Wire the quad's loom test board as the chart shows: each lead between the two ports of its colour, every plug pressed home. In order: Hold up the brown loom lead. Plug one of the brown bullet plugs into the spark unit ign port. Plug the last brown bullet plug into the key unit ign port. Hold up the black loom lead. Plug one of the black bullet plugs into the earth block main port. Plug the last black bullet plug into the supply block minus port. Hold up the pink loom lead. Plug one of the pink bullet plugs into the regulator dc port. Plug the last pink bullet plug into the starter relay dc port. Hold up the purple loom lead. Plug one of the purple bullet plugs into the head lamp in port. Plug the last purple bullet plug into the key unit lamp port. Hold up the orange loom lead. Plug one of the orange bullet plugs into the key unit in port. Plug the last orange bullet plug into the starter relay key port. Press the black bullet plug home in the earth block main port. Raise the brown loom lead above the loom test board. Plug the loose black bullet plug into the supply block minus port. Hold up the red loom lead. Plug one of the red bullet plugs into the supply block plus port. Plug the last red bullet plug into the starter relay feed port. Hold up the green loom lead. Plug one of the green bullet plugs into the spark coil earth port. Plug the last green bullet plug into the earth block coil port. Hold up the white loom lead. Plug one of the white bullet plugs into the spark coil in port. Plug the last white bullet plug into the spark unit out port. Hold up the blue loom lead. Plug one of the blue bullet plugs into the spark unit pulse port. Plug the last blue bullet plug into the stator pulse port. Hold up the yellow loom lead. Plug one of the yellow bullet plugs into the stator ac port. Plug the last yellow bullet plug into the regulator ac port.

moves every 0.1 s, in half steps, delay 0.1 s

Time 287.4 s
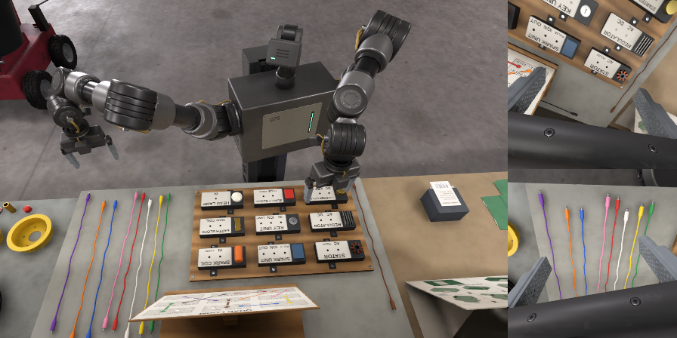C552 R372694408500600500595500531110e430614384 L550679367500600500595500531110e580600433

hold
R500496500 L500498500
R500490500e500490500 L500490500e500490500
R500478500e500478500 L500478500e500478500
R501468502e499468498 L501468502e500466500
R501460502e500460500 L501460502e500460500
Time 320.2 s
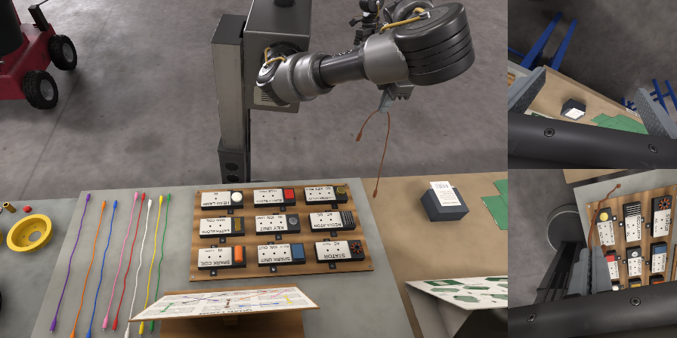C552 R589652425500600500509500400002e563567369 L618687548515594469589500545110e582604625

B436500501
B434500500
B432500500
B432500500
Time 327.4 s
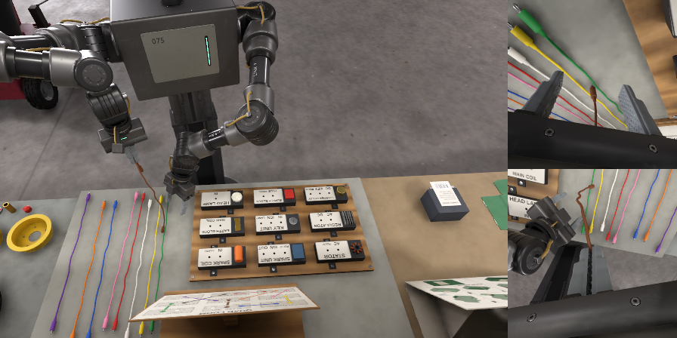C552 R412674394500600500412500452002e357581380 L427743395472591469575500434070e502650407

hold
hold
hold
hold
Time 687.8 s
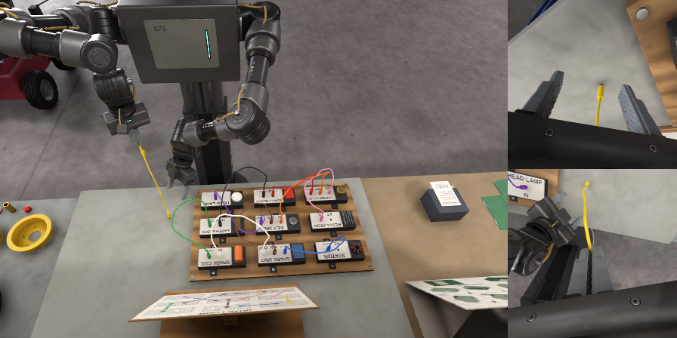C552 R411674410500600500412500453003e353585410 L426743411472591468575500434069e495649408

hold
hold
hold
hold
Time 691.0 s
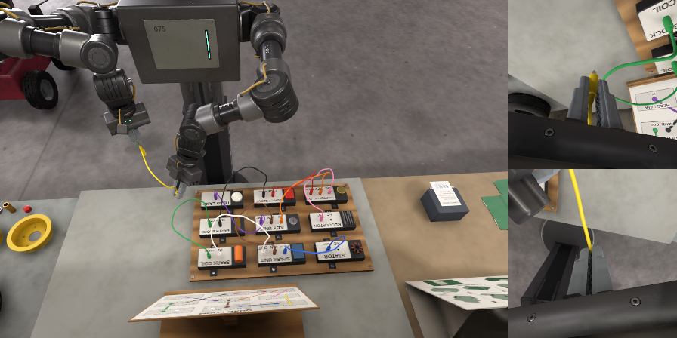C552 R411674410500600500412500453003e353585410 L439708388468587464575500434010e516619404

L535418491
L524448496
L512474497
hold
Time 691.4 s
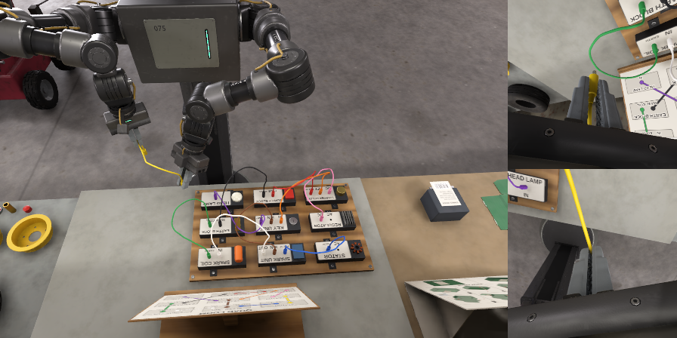C552 R411674410500600500412500453003e353585409 L444696387468588464575500434010e522609406

hold
hold
hold
hold
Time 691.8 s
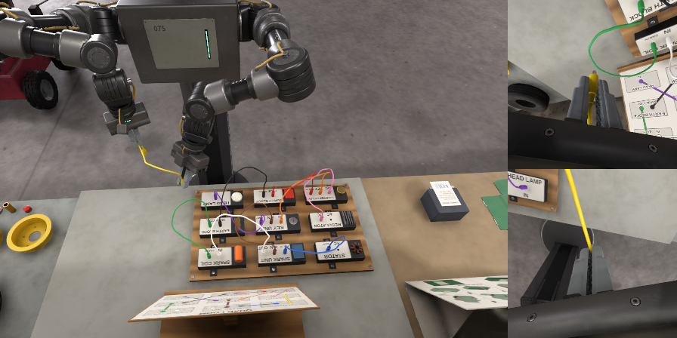C552 R411674410500600500412500453003e353584409 L444696387468588464575500434010e522609406

hold
hold
L502500502
hold
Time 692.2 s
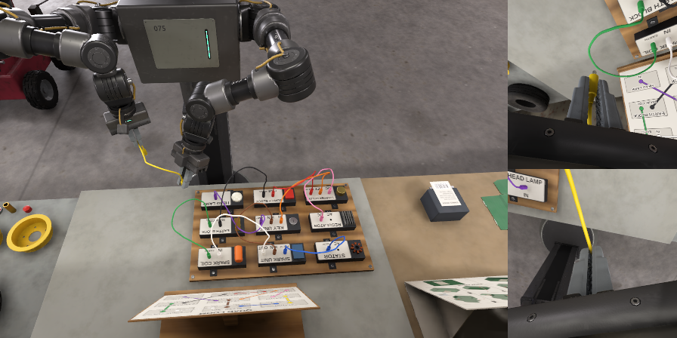C552 R411674410500600500412500453003e353584409 L444696387468588464575500434010e522609406

hold
hold
hold
B502500503
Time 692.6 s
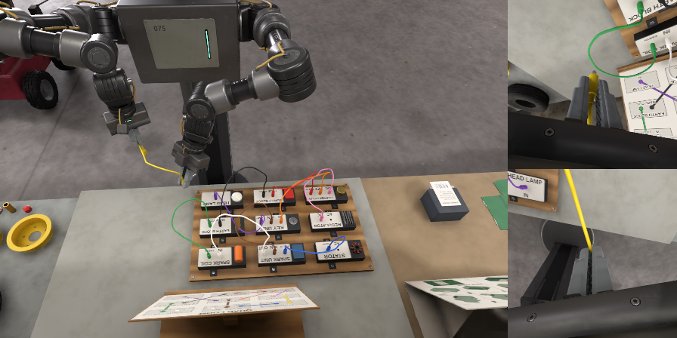C552 R411674410500600500412500453003e353584409 L444696387468588464575500434010e522609406

B509500514
B519501530
B530501546
R509502489 L509504489 B538502558
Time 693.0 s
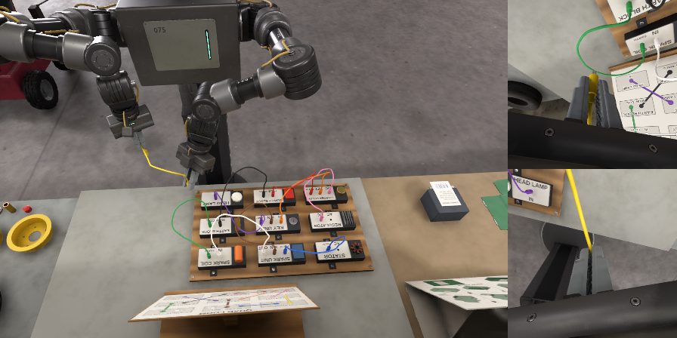C552 R419674402501600500416500446003e362584396 L454695382471588461580500440010e530609405

R510502490502498502500 B544503568
B547503573
B547503571
R501498504498500500500 B544503566
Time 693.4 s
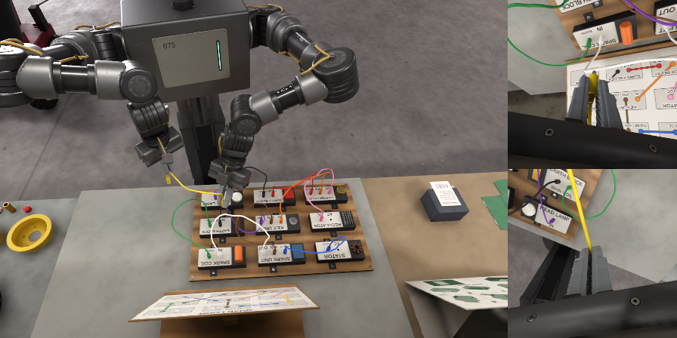C552 R446674379500600501429500430003e390584363 L484696366479588457590500457010e554609407

B538502558
R497498503 B530502545
B520501530
R492498506 L494496505 B510501513
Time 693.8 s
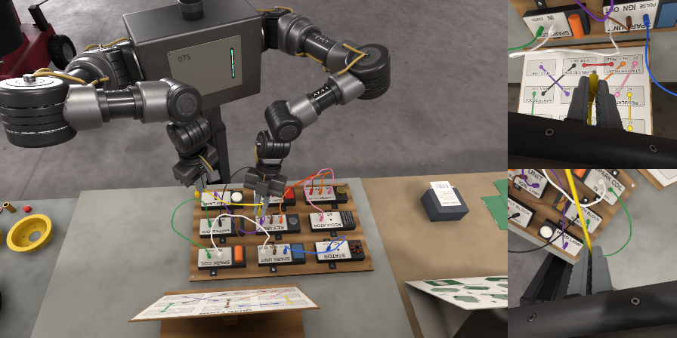C552 R467674368500600500440500420003e414584344 L507697360485588454595501470010e569609411

L490496505
hold
hold
hold
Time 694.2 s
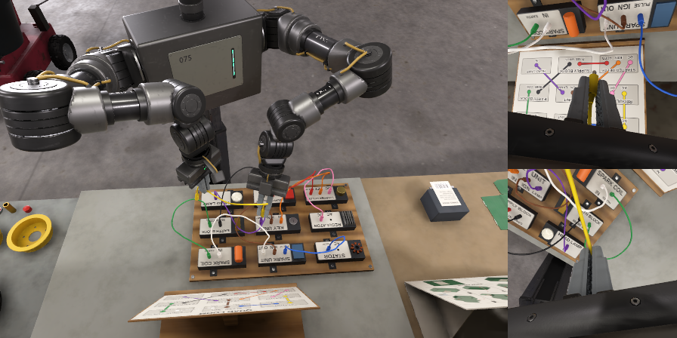C552 R465674369500600500440500420003e414584344 L505696361486588454596500470010e569609410

hold
hold
hold
hold
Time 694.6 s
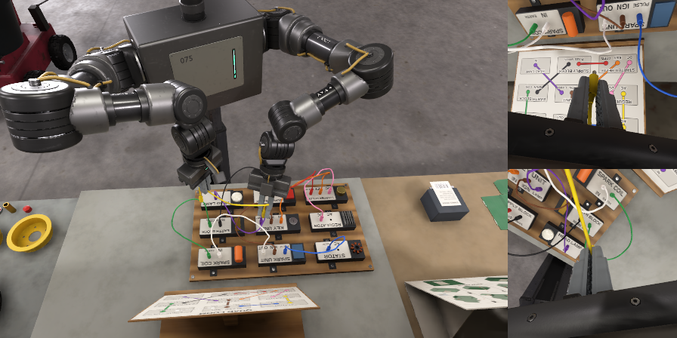C552 R467674368500600500440500420003e414584344 L506696360485588454596500470010e569609410

hold
hold
hold
R520502496503512499500 L522500497501508498500
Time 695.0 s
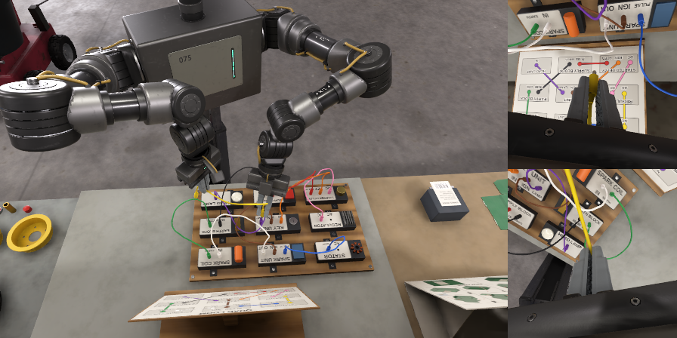C552 R466674368500600500440500420003e414584344 L506696361486588454596500470010e569609410

R538506494504528495500 L546500496503518499500
R564510492506548494500 L578500495505530498500
R588512490510564491500 L604500493505538498500
R606514486511574491500 L623500491504546499500e577498573
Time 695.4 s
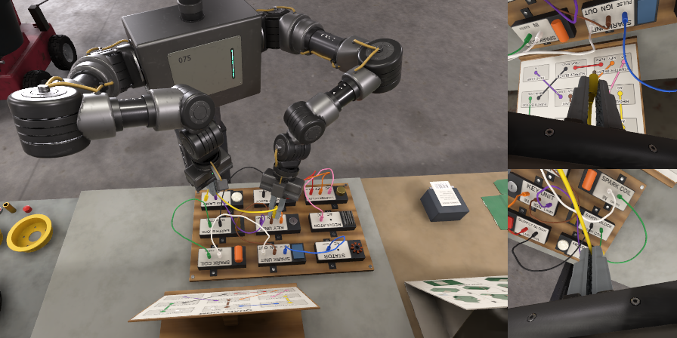C552 R478676367505600504418506442003e420589343 L520696359480589460588499453010e582610419

R613516484514580490500 L632502492503550499500
R613516484516582491500 L632500490500552500500
R611514483520584492500 L630500491500552500500
R611514483522584493500 L626504490499552502500
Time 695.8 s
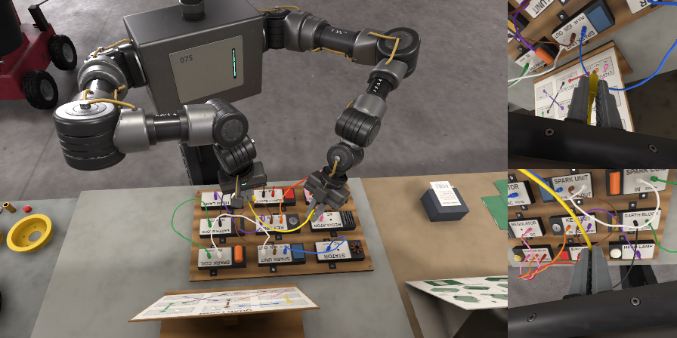C552 R501679363514598510401514498003e433597343 L547696358466590471566500425010e593610432

R611514483523582493500e561542512 L619516492497548501500e498504499
R612516481525582496500 L596540492497538503500e491516484
R612516481526580498500 L567560495497526503500e485536476
R604514485526574498500 L534580499497514501500e488554479
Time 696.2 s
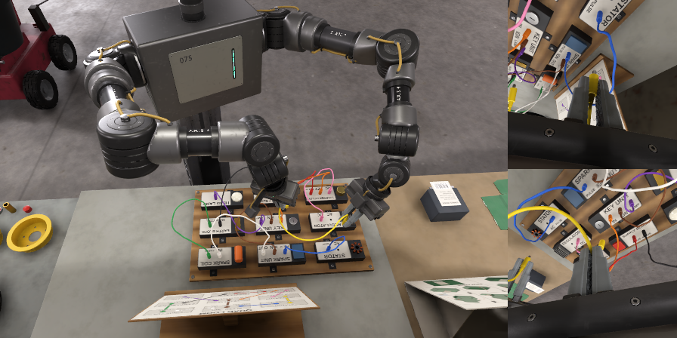C552 R524682359524596517417511555002e446606347 L567703356457588480542500409010e592614429

R593512487526566498500 L515588499498506499500e487560481
R569508490519550500500 L502592501e489566482
R544504494513532500500 L498588499
R520502496506516500500 L497590501
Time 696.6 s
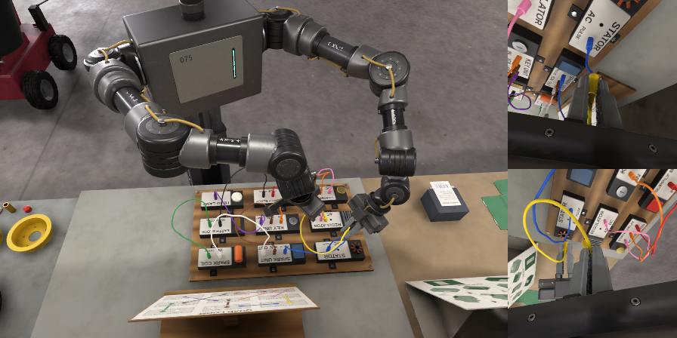C552 R540684357530593521443501582002e457613353 L570722356457588481540500408010e589627426

L498584499
L498570499
L498552499
L499528502
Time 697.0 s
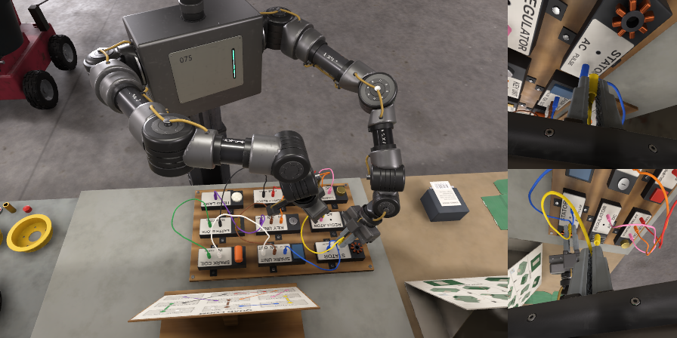C552 R540684357531593521445500583002e458613354 L570737356457588481540500408010e585639423

hold
R499498502
hold
hold
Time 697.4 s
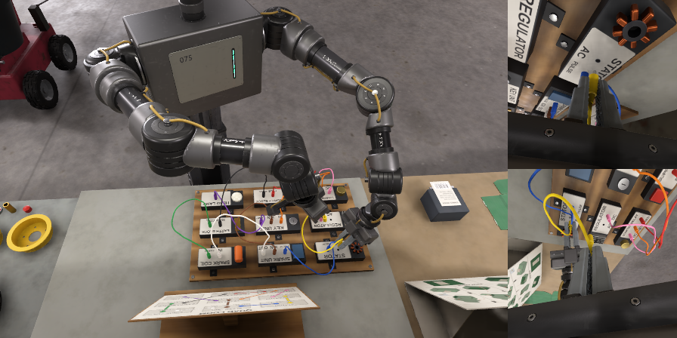C552 R540684357531593521445500583002e458613354 L570738356457588481540500408010e585639423

hold
hold
L499498497
hold
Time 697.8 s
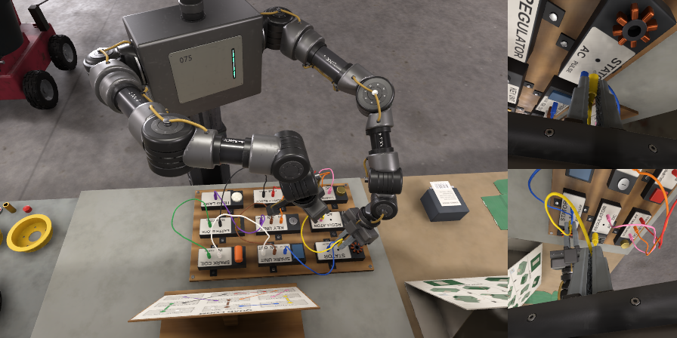C552 R540684357531593521445500583002e458613354 L570738356457588481540500408010e585639423

hold
hold
hold
hold
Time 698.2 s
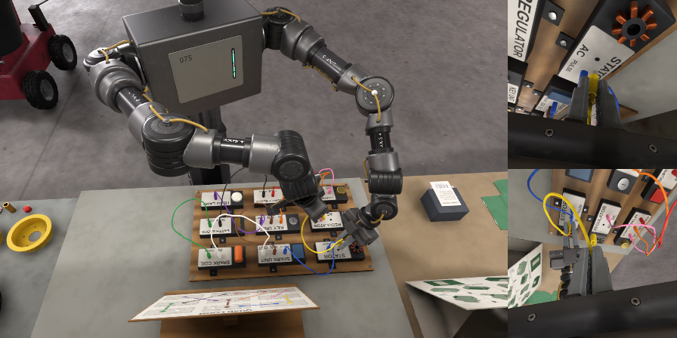C552 R540684357531593521445500583002e458613354 L569738356457588481540500408010e584639423

hold
hold
hold
hold
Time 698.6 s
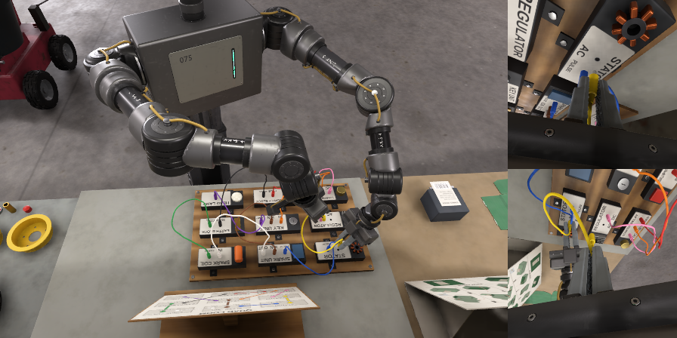C552 R540684357531593521445500583002e458613354 L570738356457588481540500408010e584639423

hold
hold
hold
hold
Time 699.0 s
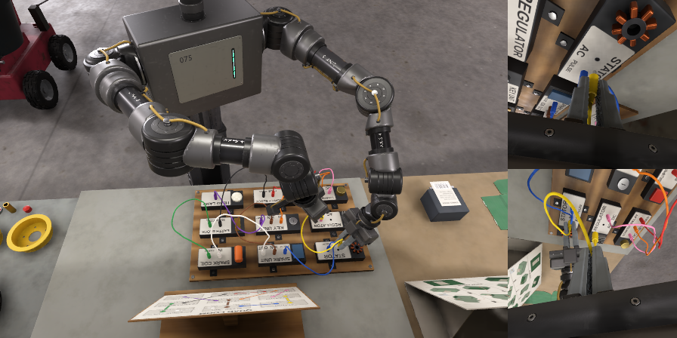C552 R540684357531593521445500583002e458613354 L570738356457588481540500408010e584639423

L502510501501500498500
L504520499503502497500
L502524501
L503522499501500498500
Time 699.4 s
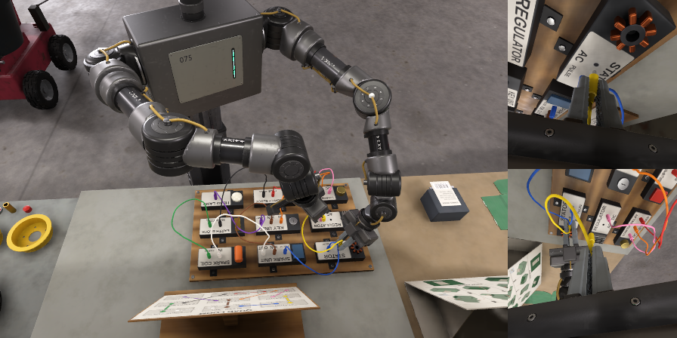C552 R540684357531593521445500583002e458613354 L570741356458589482539500408010e582642421

L500522500
L500520500
L500520500
L500524500501500498500
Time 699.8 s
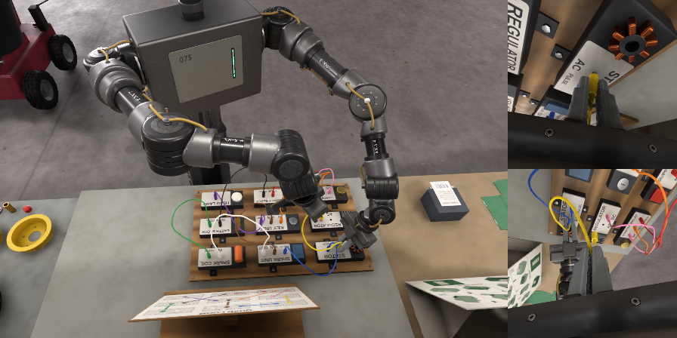C552 R540684358531593521445500583002e458613354 L570744356458589482539500408010e581645421

L500524500
hold
hold
hold
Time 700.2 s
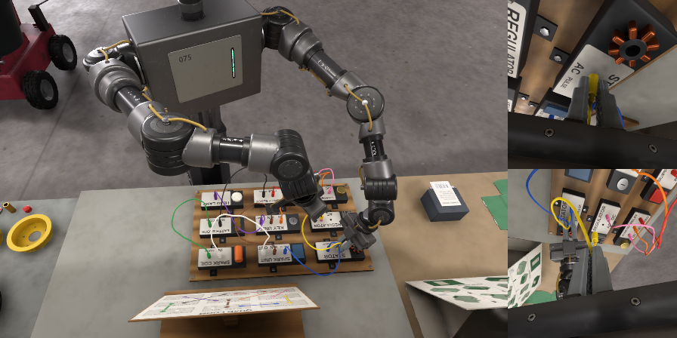C552 R540684358531593521445500583002e458613354 L570745356458589482539500408010e580646420

hold
L500504500
L500496500
L500494500
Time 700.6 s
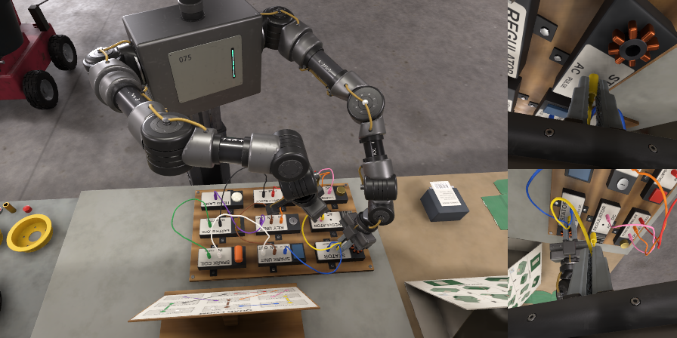C552 R540684357531593521445500583002e458613354 L570745356459589482539500408010e580645421

hold
hold
hold
hold
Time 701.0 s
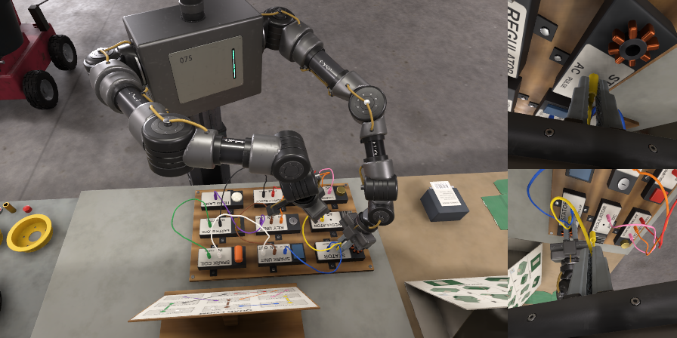C552 R540684357531593521445500583002e458613354 L570745356459589482539500408010e581645421

hold
hold
hold
hold
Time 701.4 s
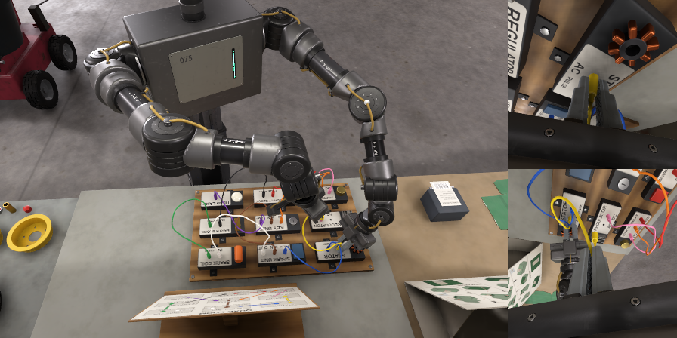C552 R540684357531593521445500583002e458613354 L570745356459589483539500408010e581645420

hold
hold
hold
hold
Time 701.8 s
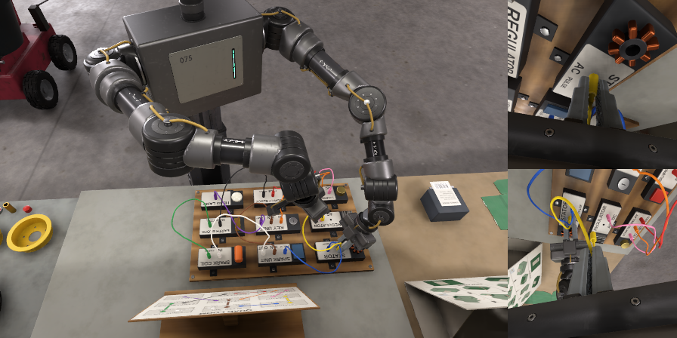C552 R540684357531593521445500583002e458613354 L570745356459589483539500408010e581645421

hold
hold
hold
hold
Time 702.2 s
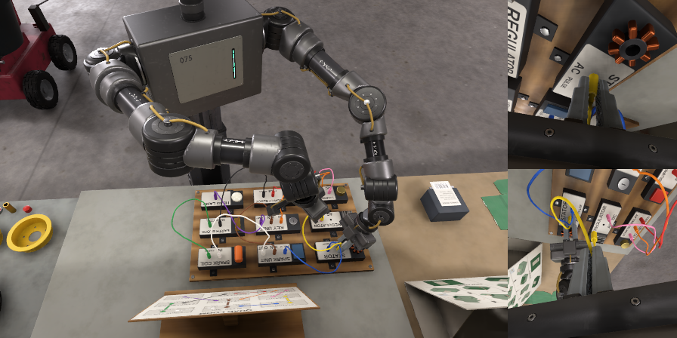C552 R540684357531593521445500583002e458613354 L570745356459589483539500408010e580645420

hold
hold
L500498500500500500514
L500500500
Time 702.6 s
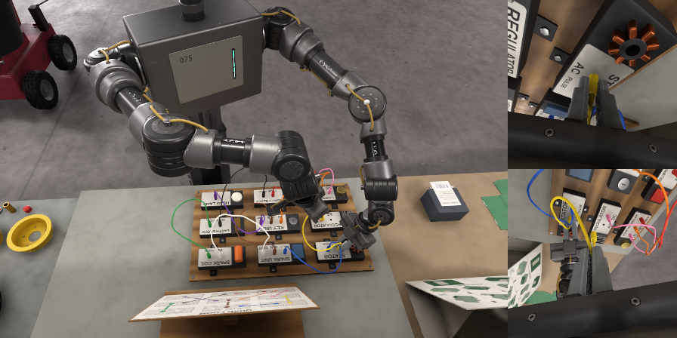C552 R540684357531593521445500583002e458613354 L570745356459589483539500408010e580645420

hold
L501500504
L508484507
R502500501501500498500 L518462510
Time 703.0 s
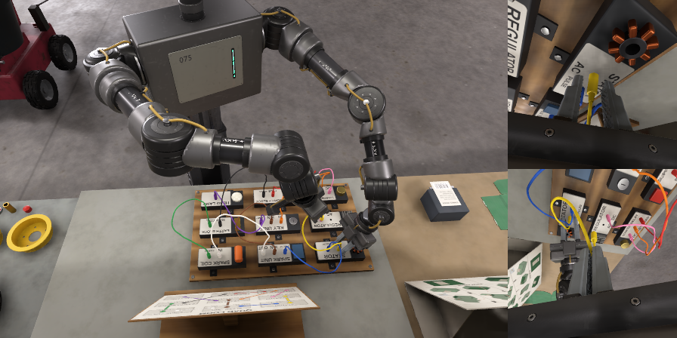C552 R540684357531593521445500583002e458613354 L571744356459589483539500408024e581644421

R508492501502500494500 L522436516
R516484501505500491500 L522414522500500500540
R523476501508500488500 L519392530500500500540
R528474503510500484500 L512380538499500502540
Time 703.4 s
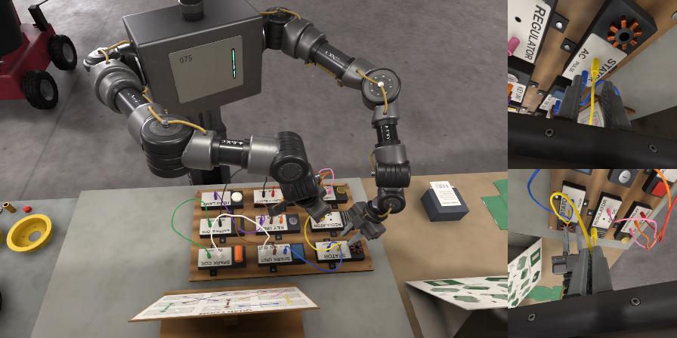C552 R543682357536590524445500583002e458613353 L575727360459590482540500408027e590630428

R531472502510502484500 L509372543501500503540
R532470500510502484500 L507370542503500499529
R532470500510500482500 L500376532505500491500
R529474501510500484500 L495392521508500484500
